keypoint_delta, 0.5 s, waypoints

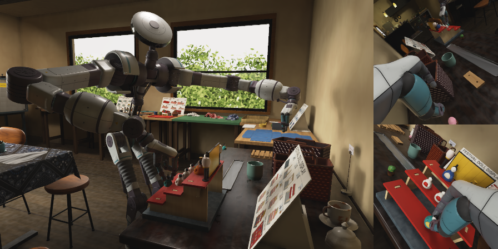R -75 367 965, 6 100 1, 100 -6 7, 1, tips 22 43 153, 24 73 154, 9 56 79. L 625 255 1518, -4 100 -5, 51 6 86, 29, tips 21 -24 153, 22 -92 155, 9 -55 93. Base. Camera 496, 0 15 99, 100 -1 0

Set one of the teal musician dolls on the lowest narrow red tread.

R500500500504500500495500500t501506499i501495499m500500500 L548610512490500504522500492t500500500i499499500m500500500 B500500500
